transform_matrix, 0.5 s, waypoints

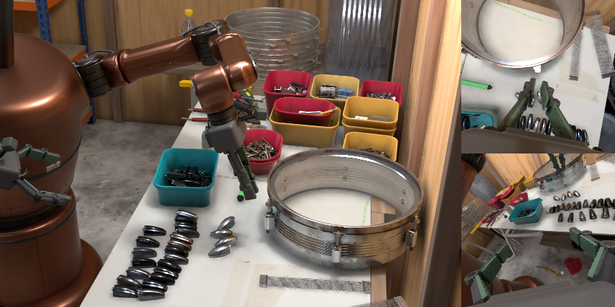R 534 -6 148, 8 87 -48, 95 -22 -23, 138. L 805 340 143, 24 23 -94, 69 -73 0, 16. Camera 1869 -443 941, -73 50 -47, 56 83 0
right matrix: 0.308 0.948 0.083 0.534 0.437 -0.219 0.872 -0.006 0.845 -0.232 -0.482 0.148; gripper: 0.138
left matrix: 0.684 0.688 0.244 0.805 0.647 -0.726 0.234 0.340 0.338 -0.002 -0.941 0.143; gripper: 0.016

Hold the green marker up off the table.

right matrix: 0.298 0.950 0.089 0.533 0.437 -0.219 0.872 -0.006 0.848 -0.222 -0.481 0.282
left matrix: 0.680 0.688 0.255 0.804 0.647 -0.726 0.234 0.339 0.346 0.006 -0.938 0.278
